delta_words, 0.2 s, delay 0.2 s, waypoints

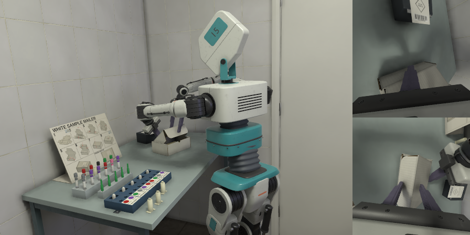R -33 409 1717, -23 96 14, -70 -26 67, 58. L -133 495 1790, 39 83 41, 57 -56 60, 0. Base. Camera 559, -1 19 98, 100 6 0

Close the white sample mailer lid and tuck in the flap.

R left 8 down 33 away 7 tipaway 0 close 1 L right 0 tipaway 0 B500500500
